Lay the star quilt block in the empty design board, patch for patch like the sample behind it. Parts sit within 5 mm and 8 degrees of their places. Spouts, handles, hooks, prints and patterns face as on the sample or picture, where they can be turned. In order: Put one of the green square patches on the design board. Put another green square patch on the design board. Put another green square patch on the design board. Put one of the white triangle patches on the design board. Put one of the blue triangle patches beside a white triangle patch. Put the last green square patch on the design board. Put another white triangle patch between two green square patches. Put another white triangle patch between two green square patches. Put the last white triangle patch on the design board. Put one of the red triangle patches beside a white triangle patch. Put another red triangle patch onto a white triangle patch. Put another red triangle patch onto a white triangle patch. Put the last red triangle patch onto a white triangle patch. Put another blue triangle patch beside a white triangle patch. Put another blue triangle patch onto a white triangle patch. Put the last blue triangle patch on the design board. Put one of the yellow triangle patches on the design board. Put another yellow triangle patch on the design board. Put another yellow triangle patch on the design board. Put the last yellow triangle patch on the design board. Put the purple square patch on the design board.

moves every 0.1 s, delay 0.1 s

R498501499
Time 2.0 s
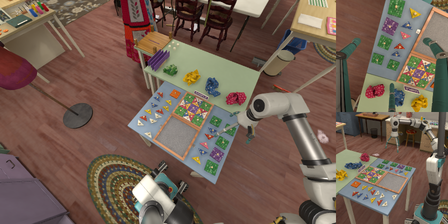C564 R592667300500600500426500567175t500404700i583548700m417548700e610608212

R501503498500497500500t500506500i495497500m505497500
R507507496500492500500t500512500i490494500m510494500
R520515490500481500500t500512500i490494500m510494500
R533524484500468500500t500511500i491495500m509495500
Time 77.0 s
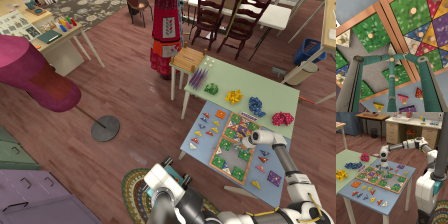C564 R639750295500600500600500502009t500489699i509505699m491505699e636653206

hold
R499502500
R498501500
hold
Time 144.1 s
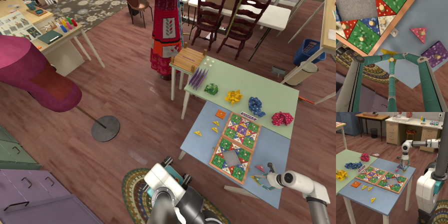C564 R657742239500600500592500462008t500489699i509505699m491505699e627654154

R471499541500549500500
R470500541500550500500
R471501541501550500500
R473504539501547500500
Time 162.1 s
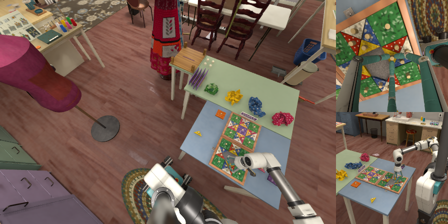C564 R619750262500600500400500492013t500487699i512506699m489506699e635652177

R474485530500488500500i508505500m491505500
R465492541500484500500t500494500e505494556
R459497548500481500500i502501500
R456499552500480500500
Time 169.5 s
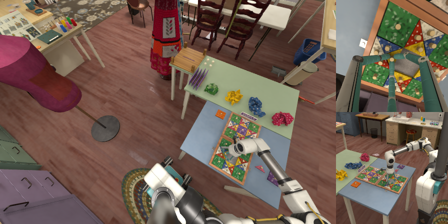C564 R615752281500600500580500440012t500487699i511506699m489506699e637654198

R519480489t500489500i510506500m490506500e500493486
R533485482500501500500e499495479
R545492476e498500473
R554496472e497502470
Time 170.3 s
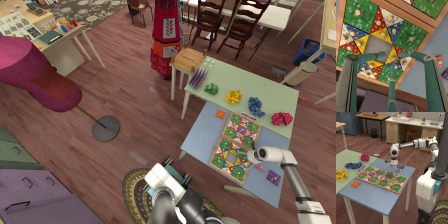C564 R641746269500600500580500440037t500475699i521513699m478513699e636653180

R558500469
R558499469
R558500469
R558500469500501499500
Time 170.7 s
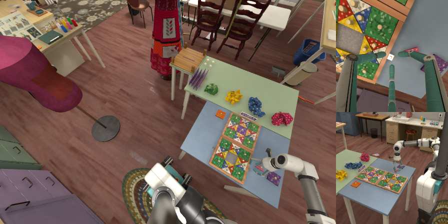C564 R662746259500600500580500440037t500475699i521513699m478513699e634654173

R558500469e503503510
R557502469e506503518
R555505471
R546508476
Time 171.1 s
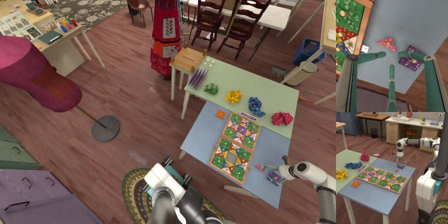C564 R683745248499600500579501439037t500475699i521513699m478513699e634654171

R535512481
R520512488
R509510494
hold
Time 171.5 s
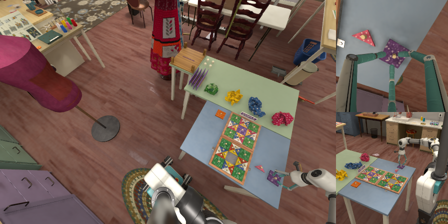C564 R697748241500600501579501439037t500475699i521513699m478513699e634656175

hold
hold
hold
R498500499
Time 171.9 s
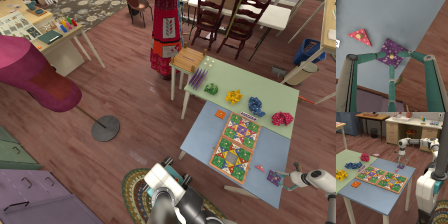C564 R698750241500600500579500439037t500475699i521513699m478513699e634656175

R498501499t500502500i499499500m502499500
R498506499t500507500i494496500m507496500
R497512499t500511500i491494500m510494500
R497513499t500511500i490494500m510494500
R497511499t500501499i497499499m503498499
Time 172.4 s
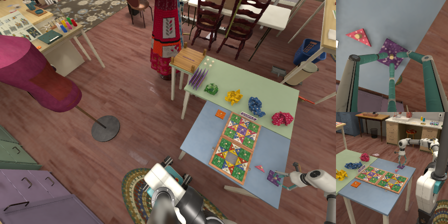C564 R698752241500600500579500439023t500482699i516509699m485509699e634657175

R498506500t500505499i493496498m507496498
R498503500t500503501i498499501m502499501
Rt500502500i497498500m503498500
R498501499t500502499i496497498m505497498
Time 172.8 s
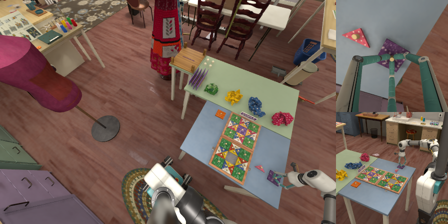C564 R698755241500600500579500439010t500488699i510506699m491505699e634658176

Rt500505498i493496497m509495497
Rm508496498
Ri494497499m507497498
R498499499
R498490499
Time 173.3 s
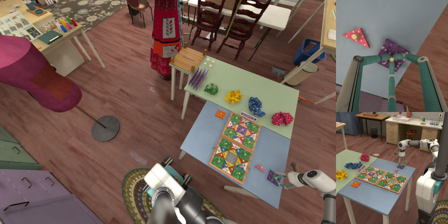C564 R698755241500600500579500439008t500489699i509505699m491504699e635658176

R497479500i493497498
R494464501
R488456504
R477460509500499500500
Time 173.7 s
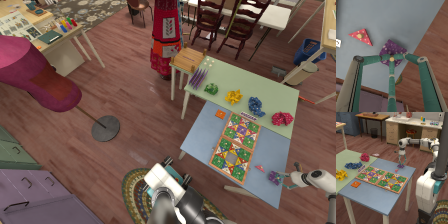C564 R697747241501600500579500439008t500489699i509505699m492505699e634656174

R465470516
R453483522499498501500
R445492525499498501500e502495508
R441498527499497501500
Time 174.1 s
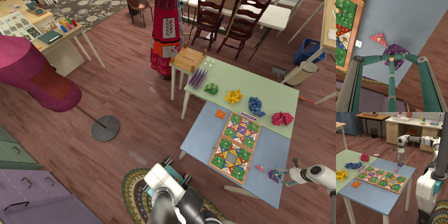C564 R687737246501600501580500440008t500489699i509505699m492505699e633652170

R440500528
R440500528500498500500
R440500528501498500500
R440500528501497501500
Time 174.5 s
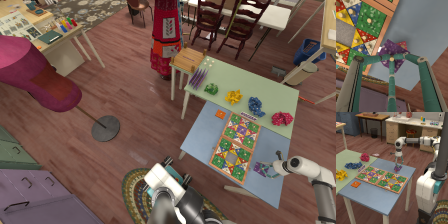C564 R665737256501600500582499442008t500489699i509505699m492505699e633651170

R439500528500497501500e506499524
R439500528e506496527
R440501528500498500500
R444503526500498501500
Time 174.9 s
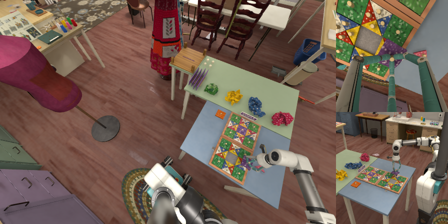C564 R645737266501600500583499445008t500489699i509505699m492505699e634650175

R449509523500498501500
R461514518500498501500
R473517512
R485516505
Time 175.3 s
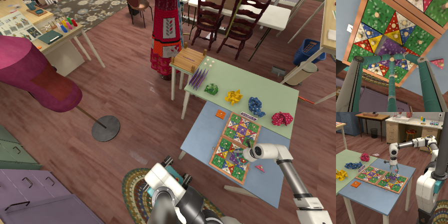C564 R629741274500600500585500447008t500489699i509505699m492505699e636651184

R493513502
R498508500
hold
hold
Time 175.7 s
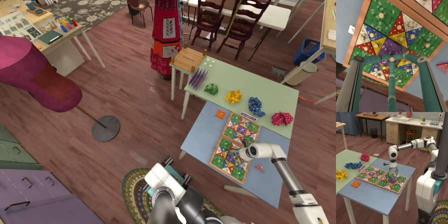C564 R627745275500600500585500447008t500489699i509505699m492505699e637653187

hold
R498507500e502511506
R498514500t500504499i492496497m508497497
R498519499
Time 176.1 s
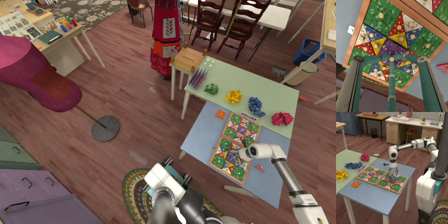C564 R627745274500600500585500447008t500489699i509505699m492505699e637653186

R499517500
R498515499
R498512500
R499508500
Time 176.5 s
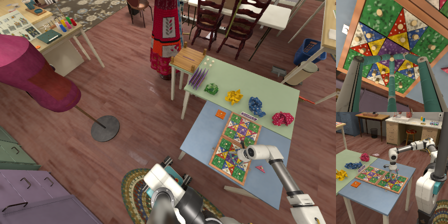C564 R626749273500600500585500447008t500489699i509505699m492505699e636654186

hold
hold
hold
hold
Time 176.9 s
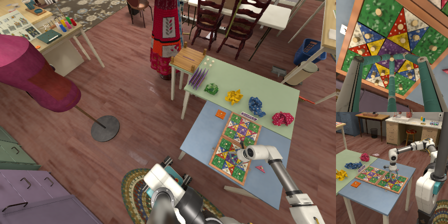C564 R626751273500600500585500447008t500489699i509505699m492505699e636655186

hold
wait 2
R499502499t500502500i496498499m504499499
Rt500501500i500500501m500500501
R498501499t500499500i501501500m499501500
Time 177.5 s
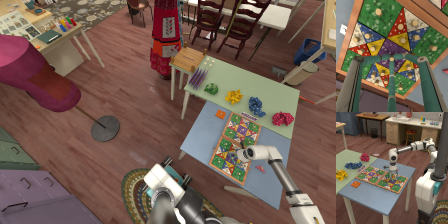C564 R626751273500600500585500447009t500488699i509505699m492505699e636655186

R498499500t500498500i501501500m499501500
R498494500i502501499m498501499
R499486499t500497500i502502500m497502500
R502474497t500492500i508505500m491505500
